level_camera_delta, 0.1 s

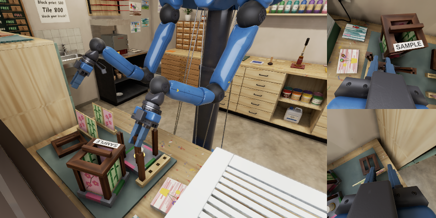R -445 312 813, -55 77 -34, -52 0 85, 35. L -101 409 487, -39 76 -51, -79 0 61, 21. Base. Camera 590, 0 49 87, 100 0 0

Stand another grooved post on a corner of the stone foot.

R500500500 L500503500500500500479 B500500500
